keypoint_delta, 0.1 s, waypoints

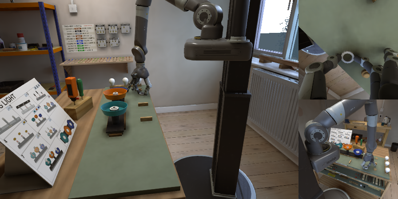R -66 435 1308, 1 100 -1, -82 1 57, 35, tips 0 -32 175, 30 109 169, 0 26 177, -30 106 172. Base. Camera 476, -1 35 94, 100 3 0

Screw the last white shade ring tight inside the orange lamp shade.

R500500500486501509510500492t500511498i500494503m500487496r500504497 B501500500
